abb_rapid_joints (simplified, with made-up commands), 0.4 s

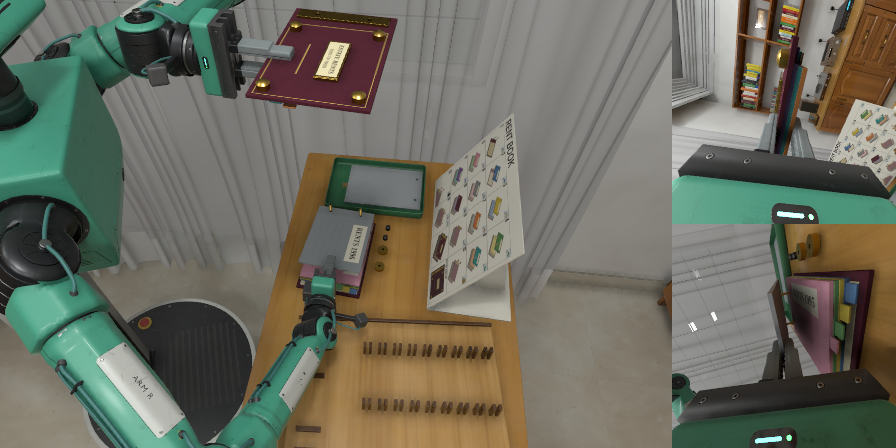R joints 51 54 -90 103 18 19 -52, 546 -109 78, 37 92 -16, -8 -14 -99, 4. L joints 111 8 -71 117 30 -89 -6, 494 -147 640, 90 -44 -2, -3 -2 -100, 19. Torso joints 672. Base. Camera 436 -737 1014, 12 61 -78, 97 -23 -3
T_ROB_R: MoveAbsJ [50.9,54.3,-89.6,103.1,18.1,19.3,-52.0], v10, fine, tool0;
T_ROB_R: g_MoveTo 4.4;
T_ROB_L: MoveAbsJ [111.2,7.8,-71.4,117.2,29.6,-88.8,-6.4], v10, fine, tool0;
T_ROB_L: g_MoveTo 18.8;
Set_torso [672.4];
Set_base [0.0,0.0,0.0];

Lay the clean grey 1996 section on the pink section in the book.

T_ROB_R: MoveAbsJ [52.6,54.0,-91.7,103.0,17.2,17.3,-50.9], v30, fine, tool0;
T_ROB_R: g_MoveTo 16.4;
T_ROB_L: MoveAbsJ [111.3,7.8,-71.8,117.4,28.6,-88.6,-6.5], v10, fine, tool0;
T_ROB_L: g_MoveTo 0.0;
Set_base [-0.1,0.0,0.0];
